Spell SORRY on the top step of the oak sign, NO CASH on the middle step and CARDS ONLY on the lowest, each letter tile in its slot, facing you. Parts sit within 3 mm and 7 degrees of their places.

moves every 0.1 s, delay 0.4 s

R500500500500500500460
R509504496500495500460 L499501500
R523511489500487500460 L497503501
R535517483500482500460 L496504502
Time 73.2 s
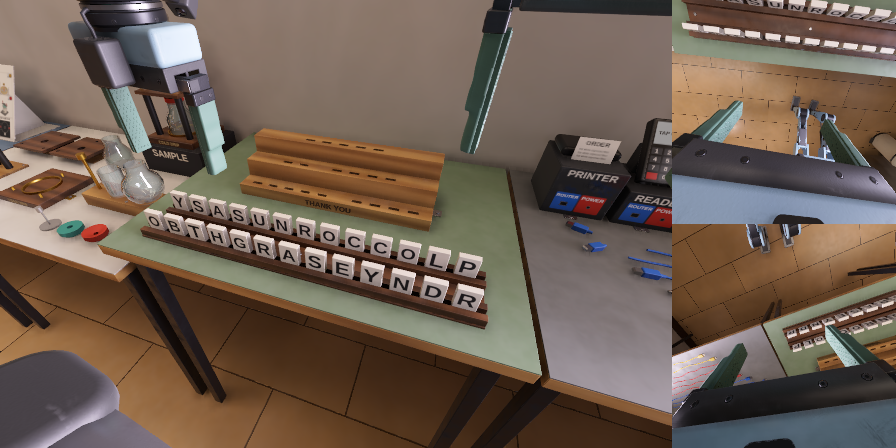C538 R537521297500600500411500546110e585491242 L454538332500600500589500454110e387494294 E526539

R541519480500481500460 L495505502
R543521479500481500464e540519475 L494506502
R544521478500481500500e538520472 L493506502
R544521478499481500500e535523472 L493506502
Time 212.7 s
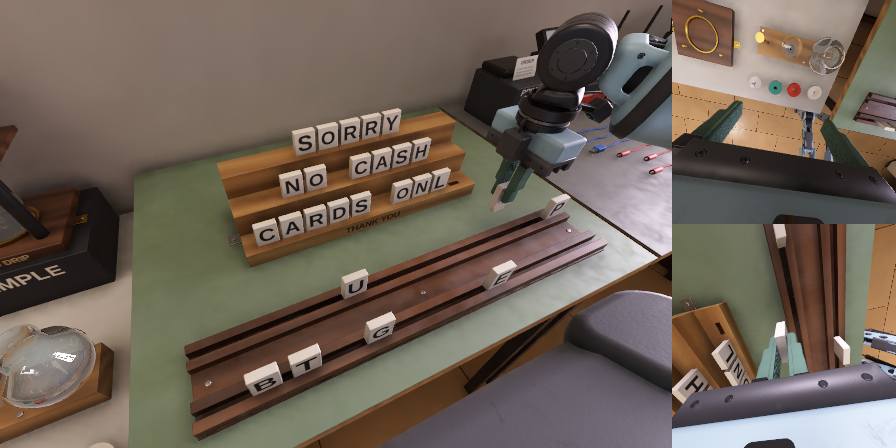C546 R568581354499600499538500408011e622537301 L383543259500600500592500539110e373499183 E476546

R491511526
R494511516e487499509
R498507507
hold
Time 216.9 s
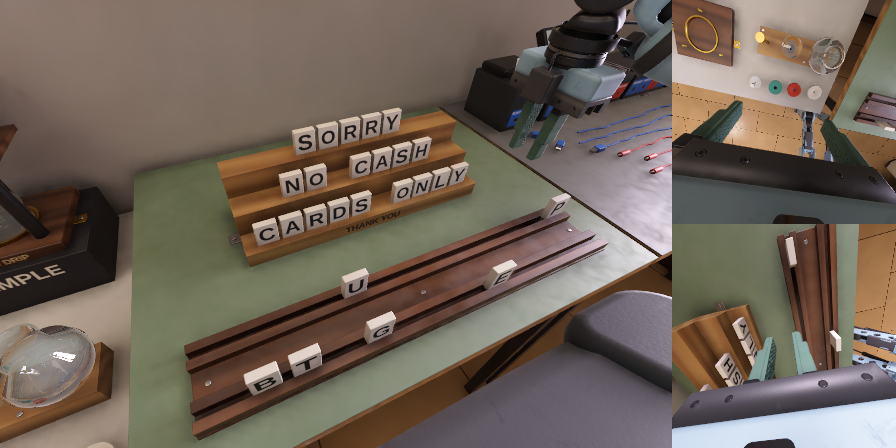C546 R573563353499600500538500408024e623534300 L383543259500600500592500539110e373499183 E476546

hold
hold
hold
hold
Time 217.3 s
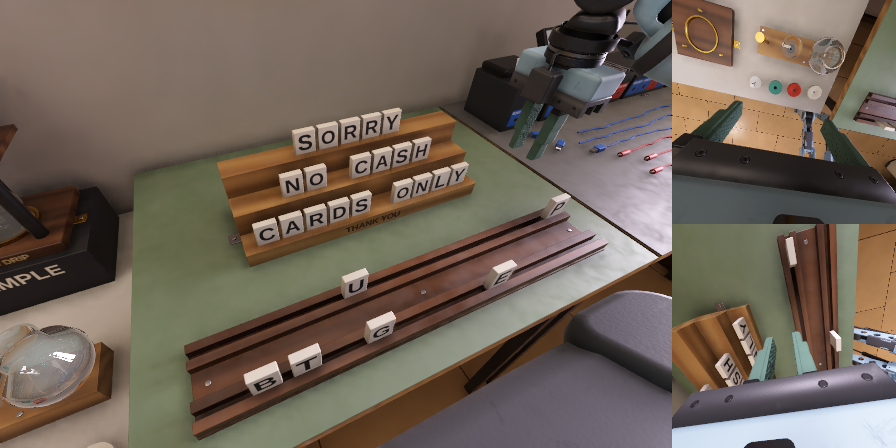C546 R573563353500600500538500408024e623534300 L383543259500600500592500539110e373499183 E476546

done
